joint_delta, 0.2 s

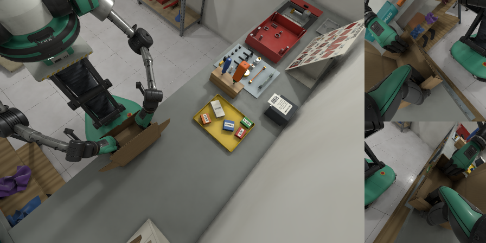R joints 34 20 -33 85 56 -89 -60, 467 -98 849, 1 -19 -98, -2 98 -19, 4, tips 15 37 123, 21 56 125, 4 56 123, -12 56 120, -27 55 109. L joints 39 27 -40 84 62 -86 -61, 472 130 849, 2 23 -97, 6 97 23, 4, tips 14 -37 123, 16 -56 124, 3 -56 122, -13 -55 120, -27 -56 108. Torso joints 323. Base. Camera 813 1 1673, -24 30 -92, 68 73 6

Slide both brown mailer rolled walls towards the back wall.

R517491466490457489524496t503530485i499484493m501492496r501497499l500500500 L499498497488497504495497t506467483i503518492m501504498r500501500l499500500 B500500500
